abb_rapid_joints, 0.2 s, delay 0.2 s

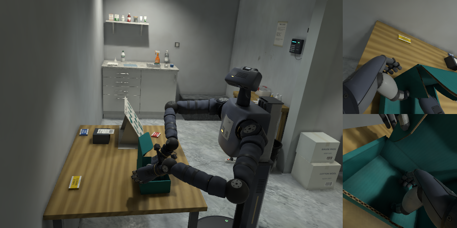R joints 84 16 -111 101 39 -66 95, 517 18 17, 0 0 -100, 99 16 0, 60, tips 14 10 124, 21 86 125, 4 84 125, -12 88 121, -27 89 109. L joints 55 55 -66 104 67 -35 89, 585 130 132, 5 -87 -50, -93 -23 30, 61, tips 13 -8 124, 21 -84 126, 4 -84 125, -13 -85 122, -28 -87 109. Torso joints 650. Base. Camera 654 1284 861, -16 -93 -34, -99 14 8
T_ROB_R: MoveAbsJ [83.6,16.5,-111.3,101.2,38.7,-66.5,94.5], vmax, fine, tool0;
T_ROB_R: g_MoveTo 59.7;
T_ROB_R: Set_thumb [14.1,10.3,124.1];
T_ROB_R: Set_index [20.6,86.0,125.1];
T_ROB_R: Set_middle [3.7,84.1,124.7];
T_ROB_R: Set_ring [-12.3,88.2,121.2];
T_ROB_R: Set_little [-27.0,88.5,109.4];
T_ROB_L: MoveAbsJ [54.6,55.0,-65.7,103.8,67.1,-34.5,89.1], vmax, fine, tool0;
T_ROB_L: g_MoveTo 61.3;
T_ROB_L: Set_thumb [13.4,-8.0,124.2];
T_ROB_L: Set_index [21.1,-84.1,125.7];
T_ROB_L: Set_middle [4.2,-84.5,124.9];
T_ROB_L: Set_ring [-12.6,-84.8,121.6];
T_ROB_L: Set_little [-27.6,-86.8,109.0];
Set_torso [649.6];
Set_base [0.0,0.0,0.0];

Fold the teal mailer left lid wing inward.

T_ROB_R: MoveAbsJ [82.3,16.2,-112.3,100.4,37.3,-65.9,95.1], vmax, fine, tool0;
T_ROB_R: g_MoveTo 64.1;
T_ROB_R: Set_thumb [15.3,7.5,124.6];
T_ROB_R: Set_index [21.6,86.5,125.3];
T_ROB_R: Set_middle [3.7,86.3,125.3];
T_ROB_R: Set_ring [-12.2,88.3,121.2];
T_ROB_R: Set_little [-27.3,90.2,109.5];
T_ROB_L: MoveAbsJ [58.8,47.1,-67.4,93.5,69.7,-35.5,85.3], vmax, fine, tool0;
T_ROB_L: g_MoveTo 63.3;
T_ROB_L: Set_thumb [16.9,-6.2,124.2];
T_ROB_L: Set_index [20.7,-84.7,125.0];
T_ROB_L: Set_middle [4.2,-84.7,124.9];
T_ROB_L: Set_ring [-12.5,-85.4,121.6];
T_ROB_L: Set_little [-27.4,-86.6,109.0];
Set_torso [648.6];
